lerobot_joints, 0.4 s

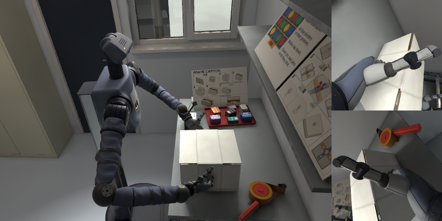R joints -13 67 -12 102 129 -33 40, 452 -285 148, 13 99 -9, 73 -16 -66, 86, tips 122 4 33, 21 104 125, 4 107 125, -13 107 121, -29 103 103. L joints 23 41 -57 110 47 -24 116, 462 -5 132, 3 -100 -6, -75 -6 66, 86, tips 122 -4 33, 20 -102 125, 4 -106 125, -13 -107 122, -29 -103 103. Torso joints 829. Base. Camera 352 -1091 1095, -6 82 -57, 100 2 -8
{"right_j1.pos": -13.4, "right_j2.pos": 67.1, "right_j3.pos": -12.3, "right_j4.pos": 102.1, "right_j5.pos": 128.8, "right_j6.pos": -32.9, "right_j7.pos": 40.2, "right_grip.pos": 90, "right_thumb_x.pos": 122.4, "right_thumb_y.pos": 4.0, "right_thumb_z.pos": 33.3, "right_index_x.pos": 21.2, "right_index_y.pos": 103.6, "right_index_z.pos": 124.9, "right_middle_x.pos": 4.1, "right_middle_y.pos": 106.7, "right_middle_z.pos": 125.4, "right_ring_x.pos": -12.6, "right_ring_y.pos": 107.2, "right_ring_z.pos": 121.4, "right_little_x.pos": -29.0, "right_little_y.pos": 102.9, "right_little_z.pos": 102.8, "left_j1.pos": 22.7, "left_j2.pos": 41.0, "left_j3.pos": -57.2, "left_j4.pos": 109.6, "left_j5.pos": 47.3, "left_j6.pos": -24.1, "left_j7.pos": 116.1, "left_grip.pos": 89, "left_thumb_x.pos": 122.4, "left_thumb_y.pos": -3.6, "left_thumb_z.pos": 32.9, "left_index_x.pos": 20.3, "left_index_y.pos": -102.2, "left_index_z.pos": 125.3, "left_middle_x.pos": 3.9, "left_middle_y.pos": -106.1, "left_middle_z.pos": 124.9, "left_ring_x.pos": -12.5, "left_ring_y.pos": -106.8, "left_ring_z.pos": 121.6, "left_little_x.pos": -29.0, "left_little_y.pos": -102.9, "left_little_z.pos": 102.8, "t1.pos": 828.7, "forward.pos": 0.0, "left.pos": 0.0, "turn_left.pos": 0.0}

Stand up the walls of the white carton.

{"right_j1.pos": -13.3, "right_j2.pos": 64.2, "right_j3.pos": -11.7, "right_j4.pos": 101.1, "right_j5.pos": 129.5, "right_j6.pos": -34.7, "right_j7.pos": 36.8, "right_grip.pos": 90, "right_thumb_x.pos": 122.6, "right_thumb_y.pos": 3.8, "right_thumb_z.pos": 33.0, "right_index_x.pos": 21.2, "right_index_y.pos": 103.6, "right_index_z.pos": 124.7, "right_middle_x.pos": 3.8, "right_middle_y.pos": 106.6, "right_middle_z.pos": 125.2, "right_ring_x.pos": -12.7, "right_ring_y.pos": 107.1, "right_ring_z.pos": 121.4, "right_little_x.pos": -27.7, "right_little_y.pos": 105.2, "right_little_z.pos": 101.6, "left_j1.pos": 21.3, "left_j2.pos": 37.9, "left_j3.pos": -55.8, "left_j4.pos": 110.5, "left_j5.pos": 39.8, "left_j6.pos": -26.4, "left_j7.pos": 119.8, "left_grip.pos": 89, "left_thumb_x.pos": 122.5, "left_thumb_y.pos": -3.2, "left_thumb_z.pos": 33.7, "left_index_x.pos": 20.8, "left_index_y.pos": -105.3, "left_index_z.pos": 123.9, "left_middle_x.pos": 3.8, "left_middle_y.pos": -105.9, "left_middle_z.pos": 124.9, "left_ring_x.pos": -12.6, "left_ring_y.pos": -106.9, "left_ring_z.pos": 121.5, "left_little_x.pos": -28.1, "left_little_y.pos": -104.4, "left_little_z.pos": 102.2, "t1.pos": 827.2, "forward.pos": -0.2, "left.pos": 0.0, "turn_left.pos": 0.0}
